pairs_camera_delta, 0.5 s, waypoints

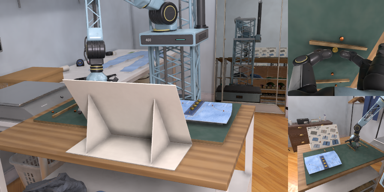R -215 62 1524, 2 99 15, -29 15 -94, 21, tips 0 -23 158, 30 125 157, 0 21 160, -30 125 157. Base. Camera 520, -7 -95 -29

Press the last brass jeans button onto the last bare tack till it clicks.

position x=+1 y=+17 z=+5 grip=+1 thumb thumb_x=+0 thumb_y=+0 thumb_z=+0 index index_x=+0 index_y=+0 index_z=+0 middle middle_x=+0 middle_y=+0 middle_z=+0 ring ring_x=+0 ring_y=+0 ring_z=+0 | base forward=+0 left=+0 turn_left=+0.0
